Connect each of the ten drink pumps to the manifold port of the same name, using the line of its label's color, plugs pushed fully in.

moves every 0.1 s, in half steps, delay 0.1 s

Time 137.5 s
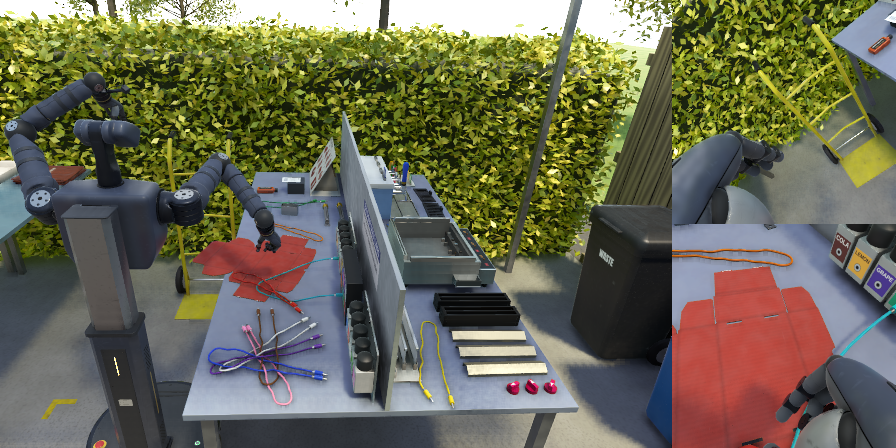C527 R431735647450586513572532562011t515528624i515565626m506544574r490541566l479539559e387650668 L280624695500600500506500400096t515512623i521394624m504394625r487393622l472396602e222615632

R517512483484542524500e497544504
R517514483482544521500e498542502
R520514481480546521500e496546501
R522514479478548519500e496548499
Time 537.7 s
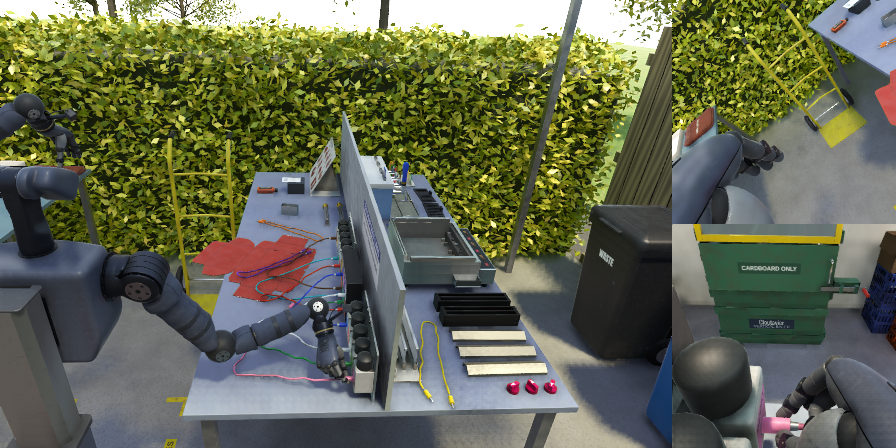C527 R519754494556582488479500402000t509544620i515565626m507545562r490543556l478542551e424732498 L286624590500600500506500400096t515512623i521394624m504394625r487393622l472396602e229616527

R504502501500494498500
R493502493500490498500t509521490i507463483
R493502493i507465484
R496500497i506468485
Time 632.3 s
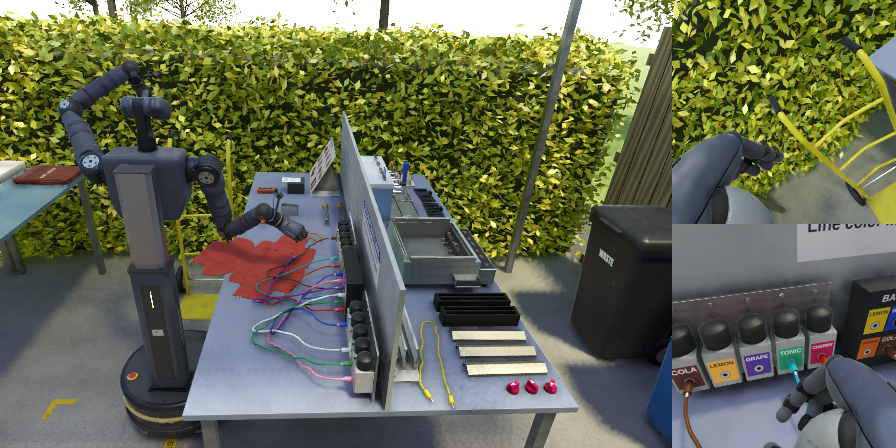C527 R469733678527579555590500456009t515529624i515565625m506543574r490541566l479539560e381740700 L273624787500600500507500400096t515512623i521394624m504394625r487393622l472396602e216616724

hold
hold
hold
R486522502500496500500
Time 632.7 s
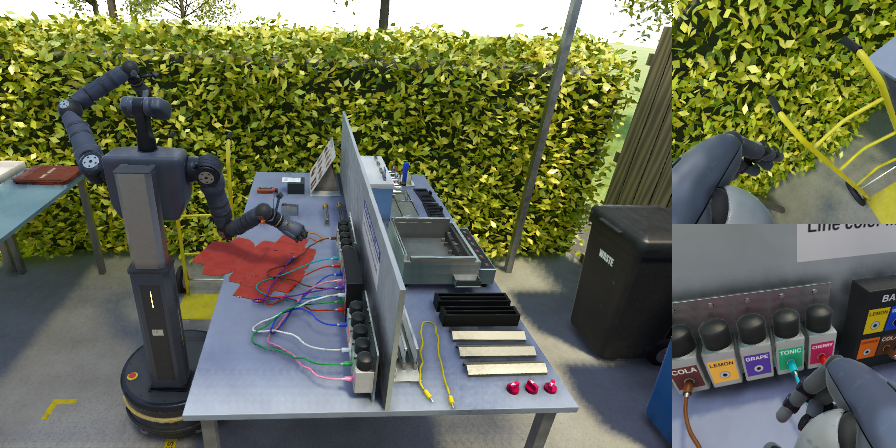C527 R469733677527579555590500456009t515529624i515565625m506543574r490541566l479539560e381740700 L273624787500600500507500400096t515512623i521394624m504394625r487393622l472396602e216616724

R472546499500494500500
R464558498500492500500e445500511
R462562497500490500500e460492532
R462564499500490500500e476484547
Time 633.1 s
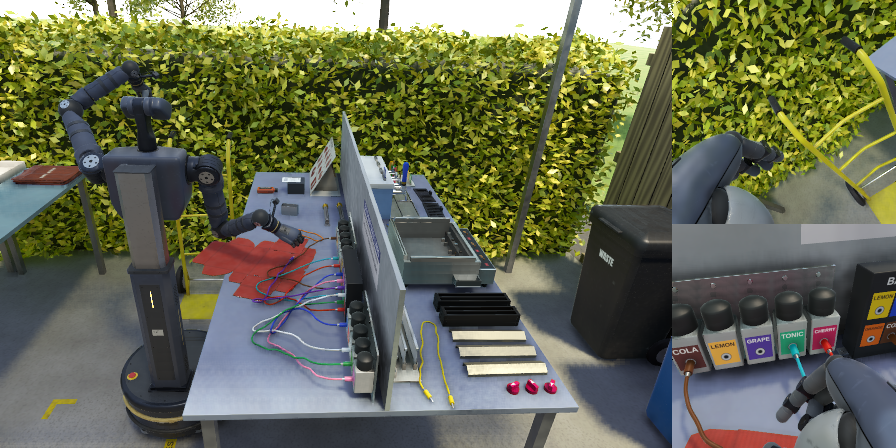C527 R464741678525579556592500460009t515529624i515565625m506543574r490541566l479539560e373741701 L273624787500600500507500400096t515512623i521394624m504394625r487393622l472396602e216616724

R462566499500490500500e485482548
R465560500500492500500e494484544
R470550499500492502500e504484537
R482530499e506490521
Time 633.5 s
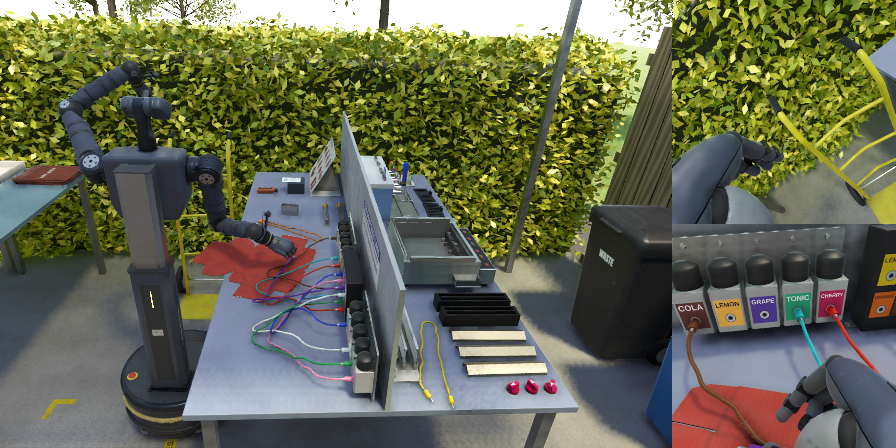C527 R456755677521578558594500467009t515529624i515565625m506543574r490541566l479539560e369737711 L273624788500600500507500400096t515512623i521394624m504394625r487393622l472396602e216616724

hold
hold
hold
hold
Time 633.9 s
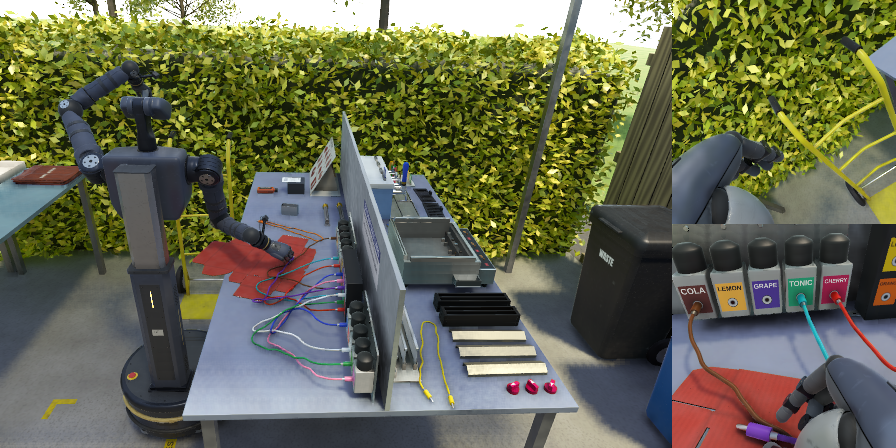C527 R453759677519579559595500469009t515529624i515565625m506543574r490541566l479539560e370736714 L273624787500600500507500400096t515512623i521394624m504394625r487393622l472396602e216616724

R507504517498496498500e511490520
R514510535499494496500e520482538
R519512544500494498500e512482535
R519512544498492498500e502486523
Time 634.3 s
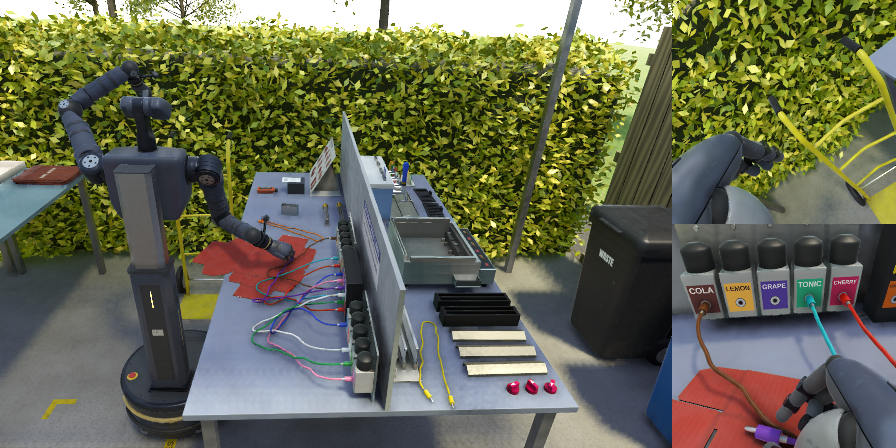C527 R455760681519579559596499471009t515529624i515565625m506543574r490541566l479539560e372734718 L273624787500600500507500400096t515512623i521394624m504394625r487393622l472396602e216616724

R511518530
R504524513500498498500
R499522504500498498500
R496518501500496500500
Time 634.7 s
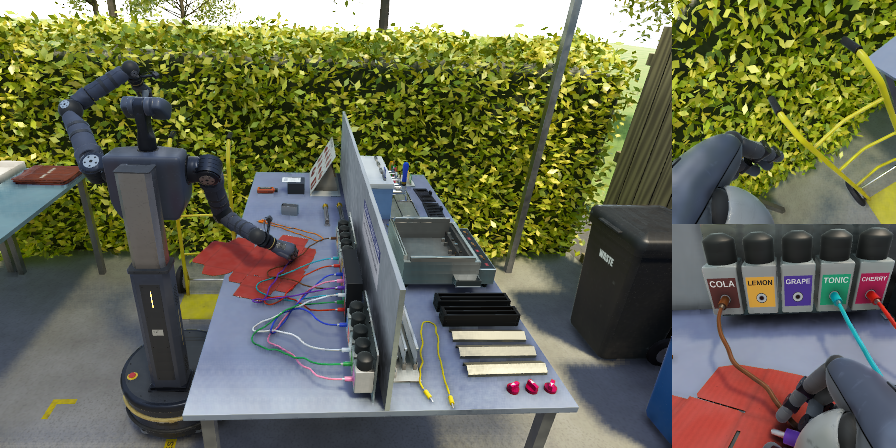C527 R457764688517579559597497475009t515529624i515565625m506543574r490541566l479539560e372732721 L273624788500600500507500400096t515512623i521394624m504394625r487393622l472396602e216616724

R487512502500490502500e499504494
R480504501500486500500e503504494
R478500500500484500500e503504494
R479502502500484500500e503504494
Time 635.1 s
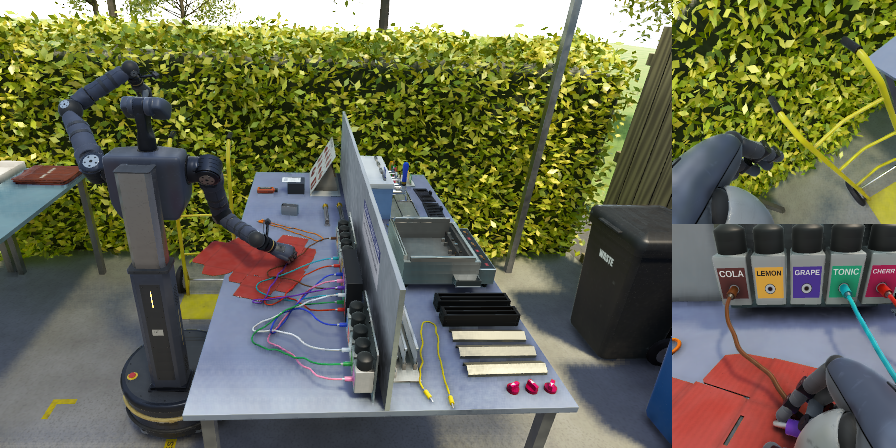C527 R455767688514579560598497482009t515529624i515565626m506543574r490541566l479539560e371733720 L273624788500600500507500400096t515512623i521394624m504394625r487393622l472396602e216616724

R487502502e502502498
hold
hold
R509502495502494502500
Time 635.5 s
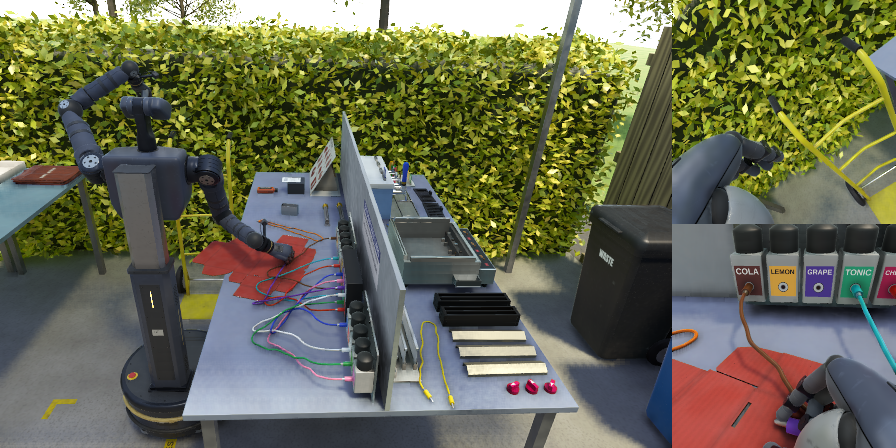C527 R452767689510579561599497488010t515529624i515565626m506543574r490541566l479539560e372733719 L273624787500600500507500400096t515512623i521394624m504394625r487393622l472396602e216616724

R516502489501488504500l500499500
R514502478
R505500470500496500500
R499504473
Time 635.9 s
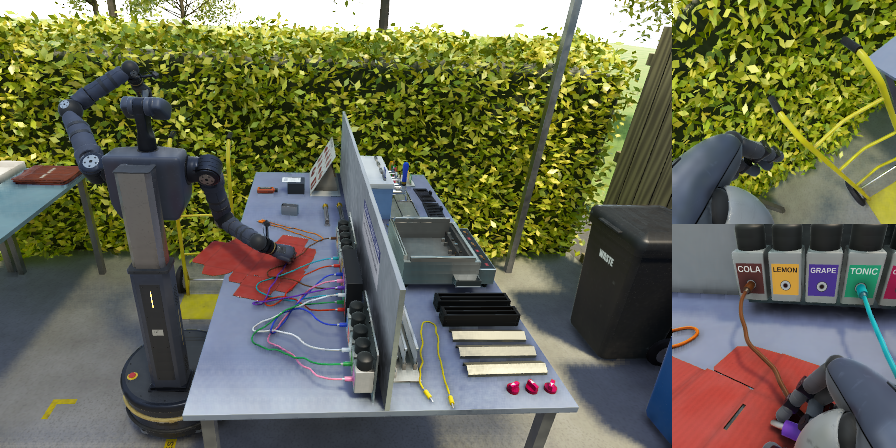C527 R454767686505579561600498494009t516529624i515565626m506543574r490540566l479539560e375736714 L273624787500600500507500400096t515512623i521394624m504394625r487393622l472396602e216616724

R498508479500500500500l500501500
R498508487t498499500
Rt497499500
Rt496499500i499501500
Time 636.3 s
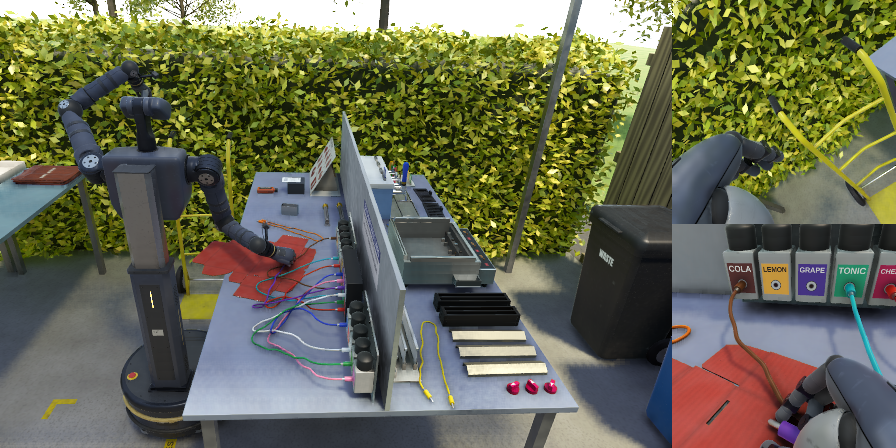C527 R454767682505578562600498495009t518530624i516564625m506543574r490540566l478539560e376737710 L273624788500600500507500400096t515512623i521394624m504394625r487393622l472396602e216616724

Rt495498500
R498506500
R486506502498498502500t494498500
R475506506498494502500e485498505
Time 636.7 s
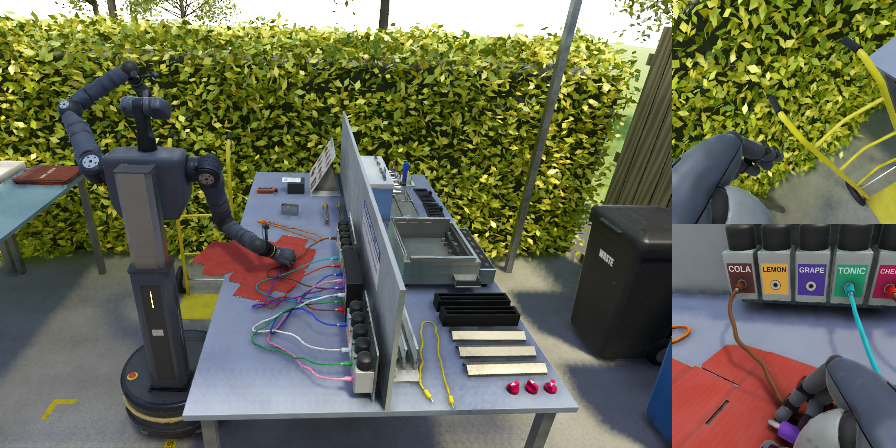C527 R454767682505578562600498495009t517530624i516564625m506543574r490540566l478539560e376737710 L273624788500600500507500400096t515512623i521394624m504394625r487393622l472396602e216616724

R477496506500494502500t494497501
R487486504500496502500
R500476490t497496501i500499500
R506474475500498500500t502500500
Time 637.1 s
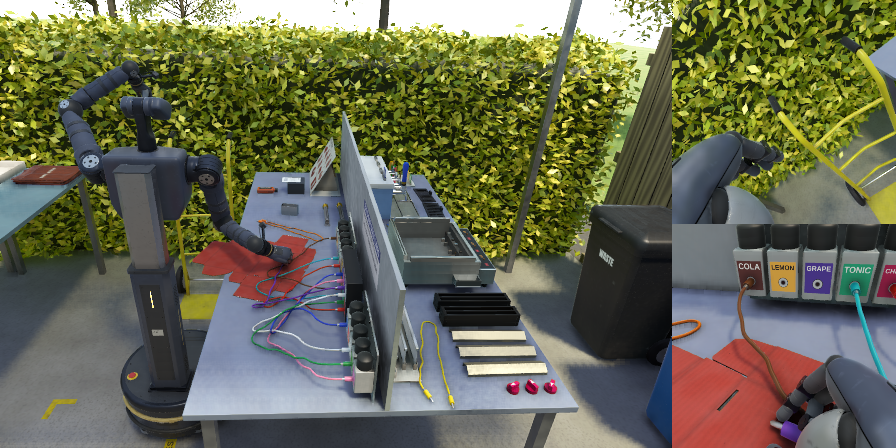C527 R450766682502579561600498498011t512528625i515566626m506543574r490540566l478539560e374737710 L273624787500600500507500400096t515512623i521394624m504394625r487393622l472396602e216616724

R508478463t504501500
R507486459
R504492474
hold
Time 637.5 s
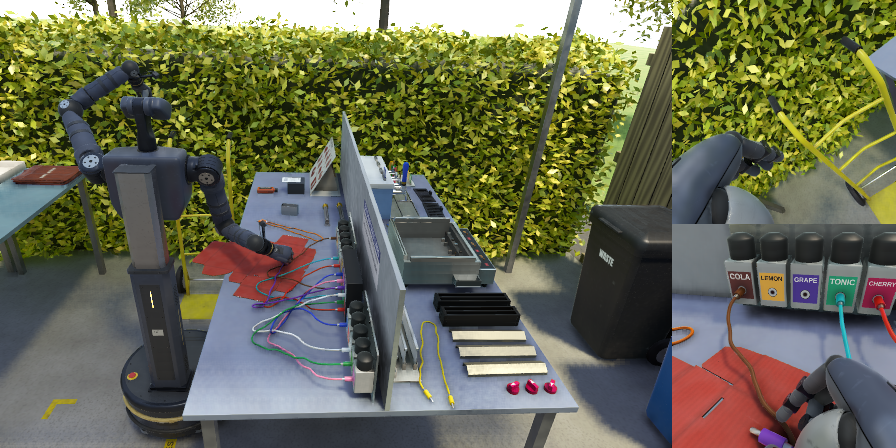C527 R451761676502579561600498499011t514528625i515565626m506543574r490540566l478539560e378740703 L273624787500600500507500400096t515512623i521394624m504394625r487393622l472396602e216616724

hold
hold
hold
hold
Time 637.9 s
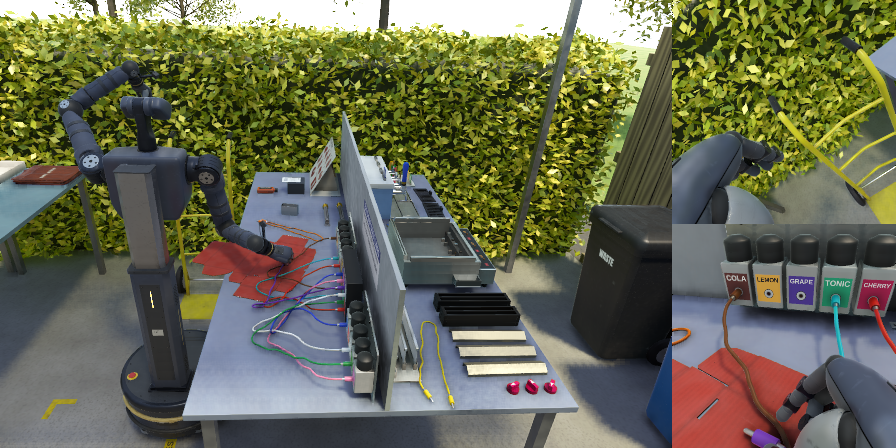C527 R452761674502579561600498499011t515528625i515565626m506543574r490540566l478539560e379740703 L273624788500600500507500400096t515512623i521394624m504394625r487393622l472396602e216616724

R499504508500508500500
R497510518500516498500e488486545
R496514522500518498500
R499516520498516500500
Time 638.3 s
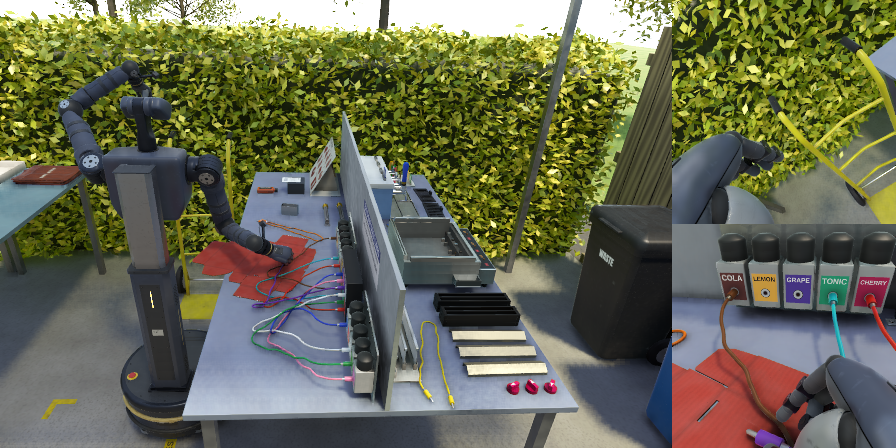C527 R451762676506579561600498493011t515528625i515565626m506543574r490540566l478539560e378738707 L273624787500600500507500400096t515512623i521394624m504394625r487393622l472396602e216616724

R498518510
R500520500500502500500
R499518494
R500514490
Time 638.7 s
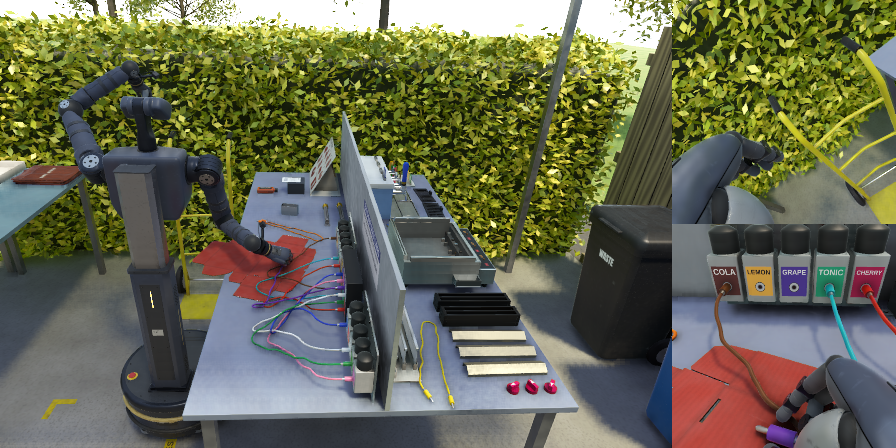C527 R451766679510579560599498486011t515528625i515565626m506543574r490540566l478539560e375736713 L273624788500600500507500400096t515512623i521394624m504394625r487393622l472396602e216616724

R498508487
R497506483t498501499
Rt497501499
R499506492
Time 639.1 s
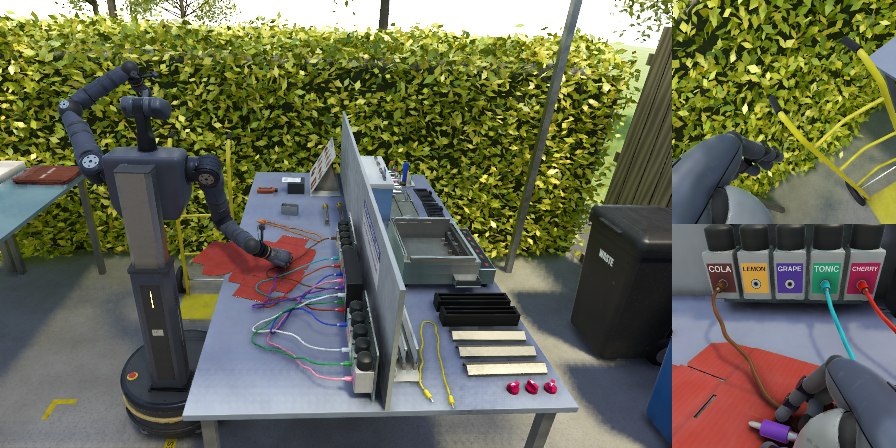C527 R451767677511579561599497486010t517529625i516565626m506543574r490540566l478539560e375737711 L273624788500600500507500400096t515512623i521394624m504394625r487393622l472396602e216616724

hold
Rt496500500i498499499
hold
Rt497502500i499497499
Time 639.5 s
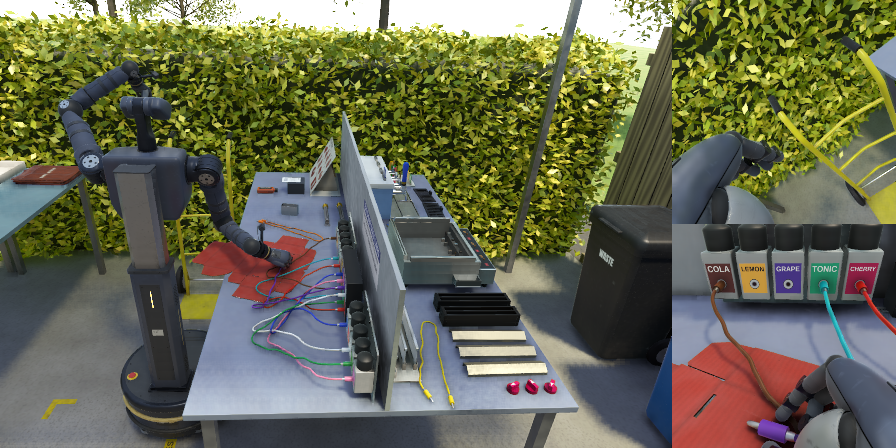C527 R451767676511579561599497487010t516529624i515566625m506543574r490540566l478539560e375738710 L273624788500600500507500400096t515512623i521394624m504394625r487393622l472396602e216616724

R499506492t499505499i501493499m500500499l501500499
R498506487t500513496i502485496m500500497r500500497l501500498
Rt501522492i503477491l501500497
Rt500518494i503482493m500500497r500500497
Rt499509497i502491497m500500497r500500497l501500497
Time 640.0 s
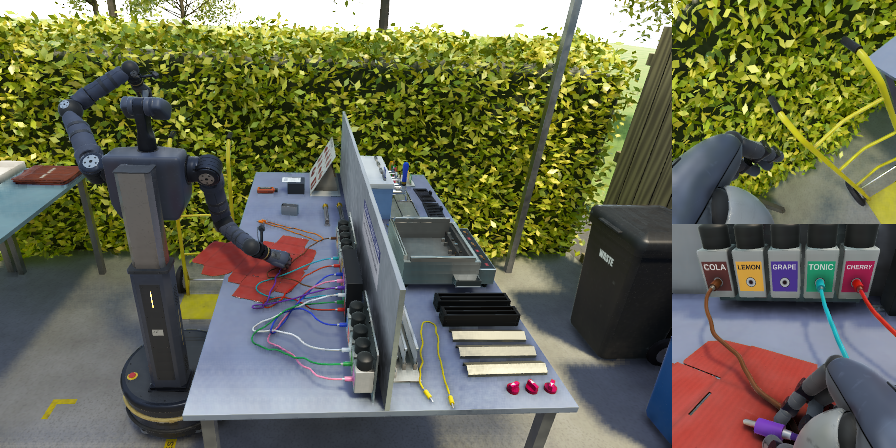C527 R451768675510579561599497486001t518534623i516559624m506543572r490540564l479539558e375738709 L273624788500600500507500400096t515512623i521394624m504394625r487393622l472396602e216616724

Rt498508498i501492498m500500497r500500497
Rm500500497l500500498
Rt499509498i501489497m500500497r500500497l500500498
Rt500521492i503479491m500500497
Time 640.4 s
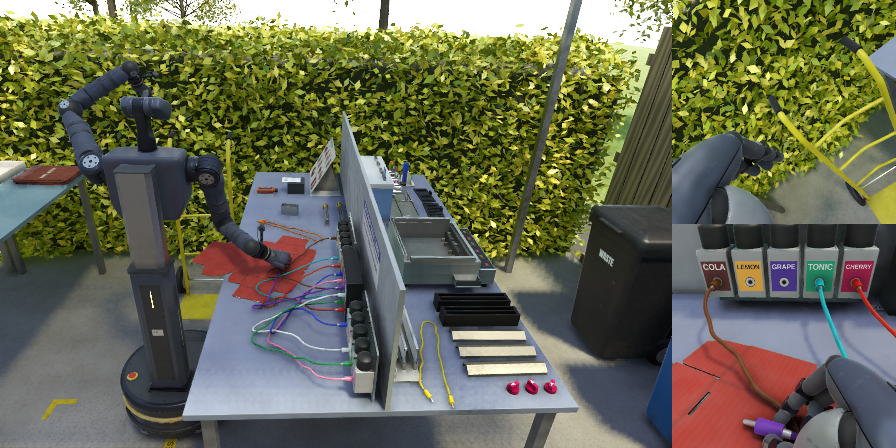C527 R451767675511579561599497486001t517535623i516559624m506543569r490540561l479539555e375738709 L273624788500600500507500400096t515512623i521394624m504394625r487393622l472396602e216616724

Rt502530486i506470485m500500497r500501498l500501498
Rt502531485i506470484r500501498
Rm500501498l500501498
Ri506470484m500501498r500501498
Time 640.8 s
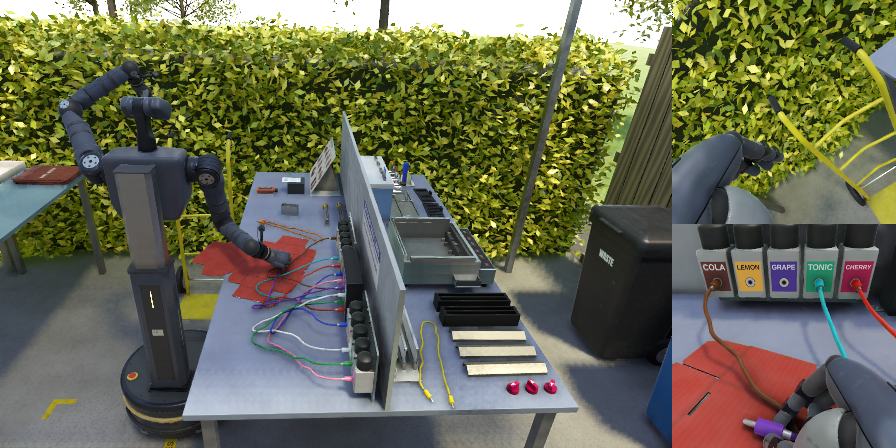C527 R451767674511579560599497486000t517536623i516558624m506543565r490541558l479540553e375738709 L273624787500600500507500400096t515512623i521394624m504394625r487393622l472396602e216616724

Rl500501499
R502500502
R509490508502506502500t502531486i506469484m500501499r499502499
R518478515501512504500t501528487i505472486e517486529
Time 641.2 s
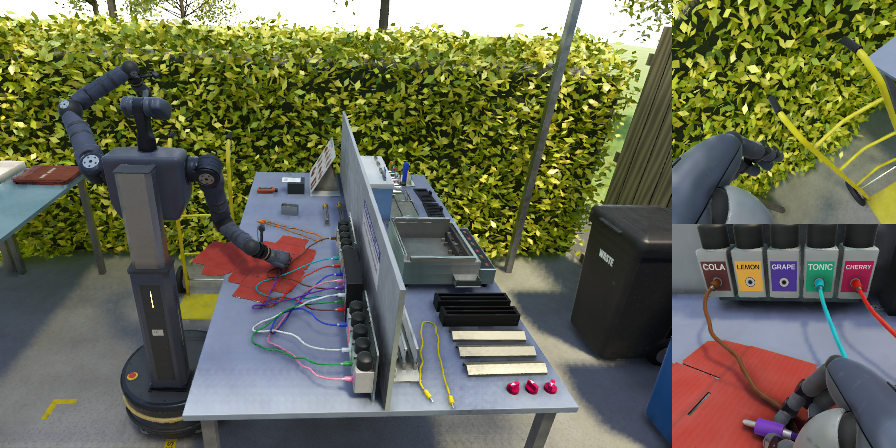C527 R451767675511579560599498485000t517536623i516558625m506544563r490542556l478541551e375738709 L273624787500600500507500400096t515512623i521394624m504394625r487393622l472396602e216616724

R523470522499520504500t501521492i504479491m500501499l500501499
R522466524500530502500t500513496i503485495m500500499r500501499
R521468522500534500500
R519474518500534500500
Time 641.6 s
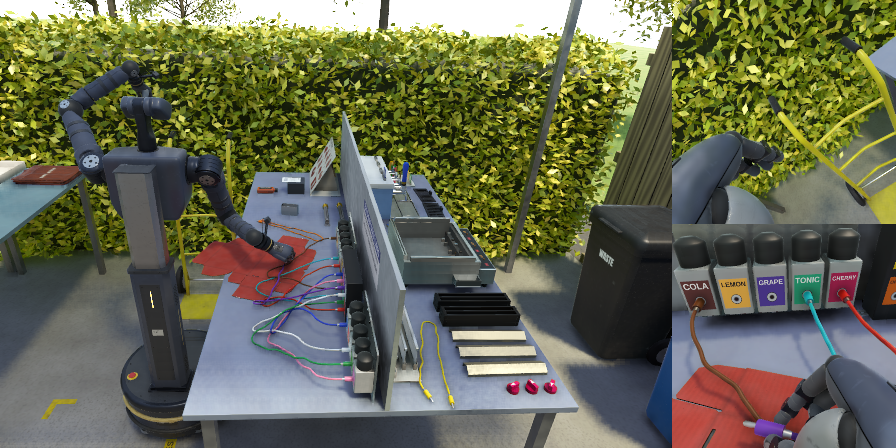C527 R456761679520579558595500467002t516535624i516559625m506545562r490543555l478542550e378733719 L273624788500600500507500400096t515512623i521394624m504394625r487393622l472396602e216616724

R522482512500536500500t501515495
R525486508500536500500e515448564
R527490507500534500500t503517494i501484494m500500501r500500501e520446558
R527492507500534500500t503515495i501486495e519444554
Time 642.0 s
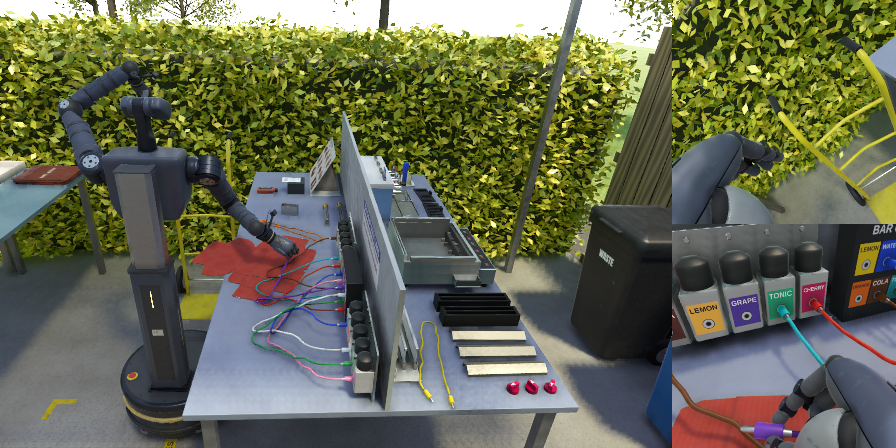C527 R462757682535579551582500443002t515535624i518558625m506545562r490544555l478542550e379723733 L273624787500600500507500400096t515512623i521394624m504394625r487393622l472396602e216616724

R527492507500534500500e519440552
R527490507498536500500
R529490507498536500500
R529492507500534500500t504518493i502482492
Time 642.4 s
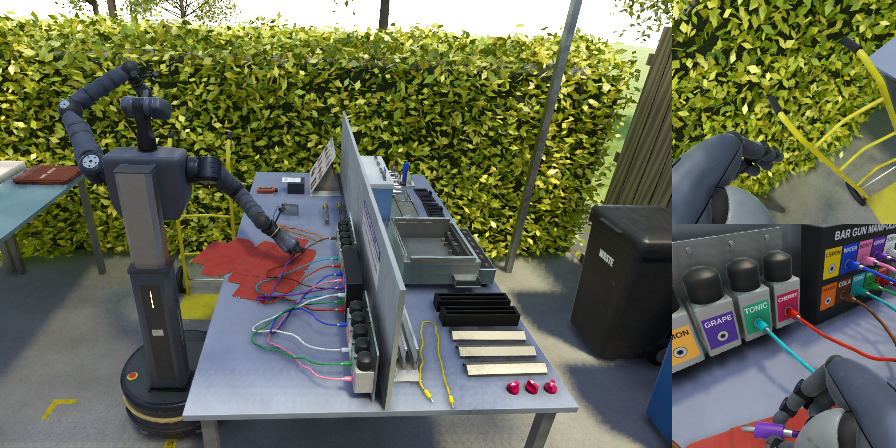C527 R469755683547579539564500423002t515535624i517559625m506545563r490544556l478542550e384710745 L273624787500600500507500400096t515512623i521394624m504394625r487393622l472396602e216616724

R529492507500534500500t504516494i502483493
R529492507500536500500t504515495i501485494
R534492504500536500500i502486495
R538496501500534500500t504517494i502484494
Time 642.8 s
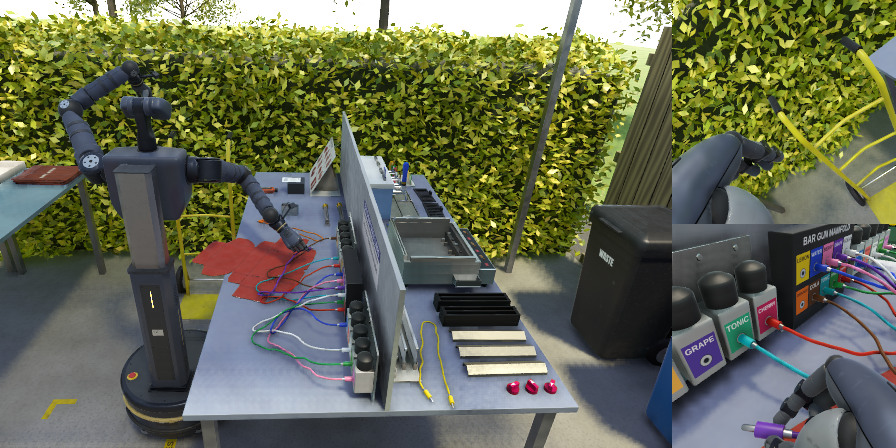C527 R476753684556579526541500409002t516535624i516558625m506545563r490544556l478542550e391693753 L273624788500600500507500400096t515512623i521394624m504394625r487393622l472396602e216616724

R543500497500534500500t503515495i502486495
R549502496498534500500
R556502495498534502500
R560502494499532504500
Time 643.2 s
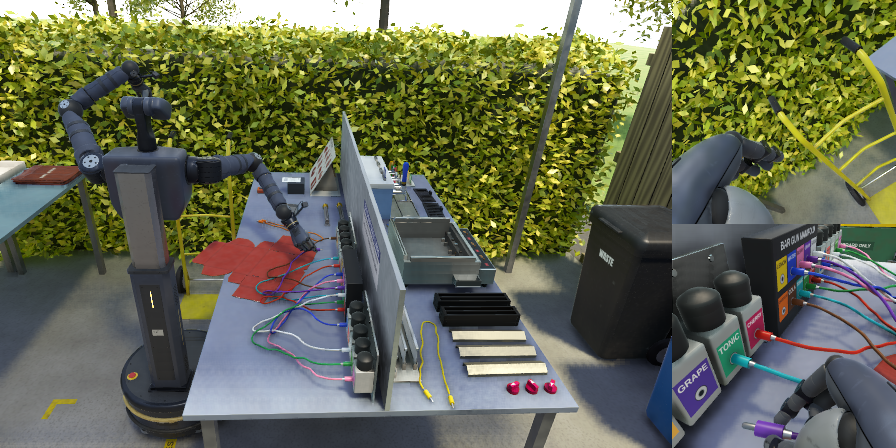C527 R486753683560579510517500401002t516535624i516559625m506545563r490544556l478542550e405677753 L273624788500600500507500400096t515512623i521394624m504394625r487393622l472396602e216616724

R556502495500520502500
R547504498500510502500
R526502501
R508500501
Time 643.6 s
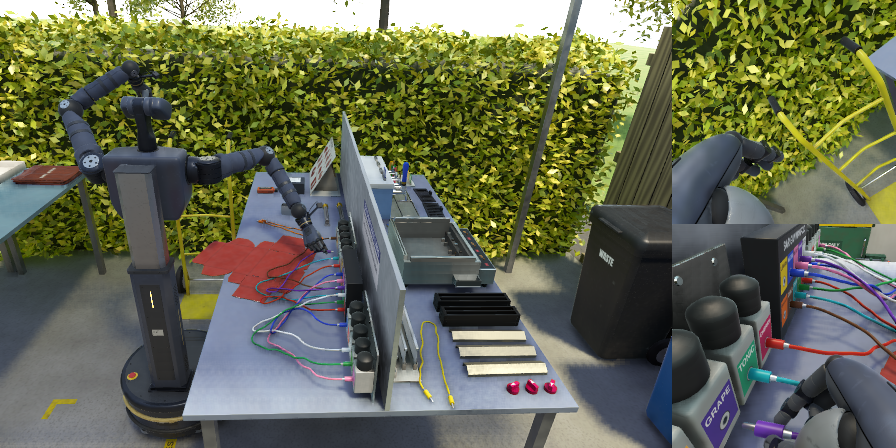C527 R498754682560580502503500400002t516535624i516559625m506545563r490544556l478542550e421665746 L274624787500600500507500400096t515512623i521394624m504394625r487393622l472396602e216616724

hold
hold
hold
R504500501501500494500
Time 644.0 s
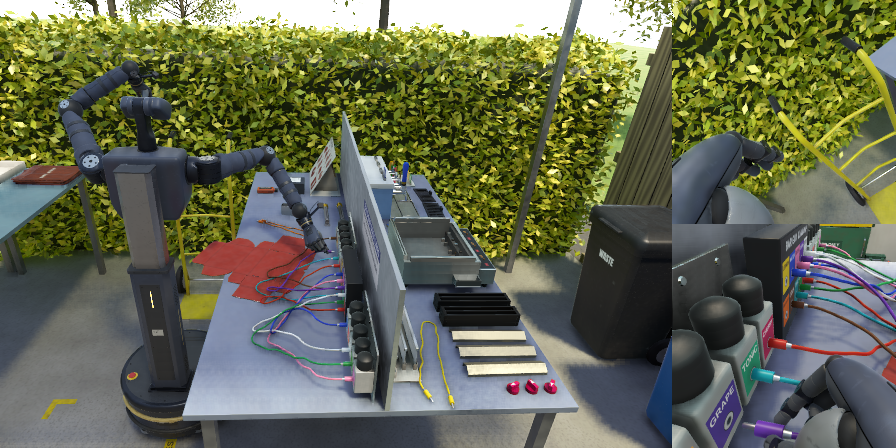C527 R498754682560580502503500400002t516535624i516559625m506545563r490544556l478542550e422665745 L273624788500600500507500400096t515512623i521394624m504394625r487393622l472396602e216616724

R508502501502500490500
R510502502500500490500
R510500502499500492500
hold
